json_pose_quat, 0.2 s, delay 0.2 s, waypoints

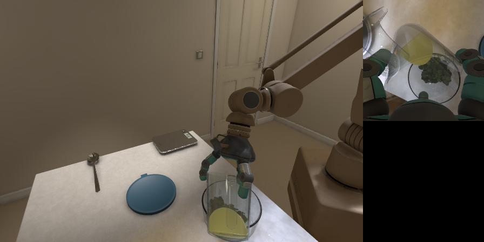R 456 326 209, 7 51 -86, 56 -74 -39, 116, tips 0 -66 120, 57 33 120, -63 36 121. Camera 442 723 582, 30 -84 -45, -95 -32 -3
{"arm": {"position": [0.456, 0.326, 0.209], "rotation": [0.241, -0.925, -0.272, -0.110], "gripper": 0.116, "thumb": [0.000, -0.066, 0.120], "index": [0.057, 0.033, 0.120], "middle": [-0.063, 0.036, 0.121]}}

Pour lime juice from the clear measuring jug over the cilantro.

{"arm": {"position": [0.452, 0.340, 0.190], "rotation": [0.290, -0.911, -0.269, -0.116], "gripper": 0.101, "thumb": [0.000, -0.048, 0.121], "index": [0.035, 0.015, 0.119], "middle": [-0.042, 0.023, 0.124]}}
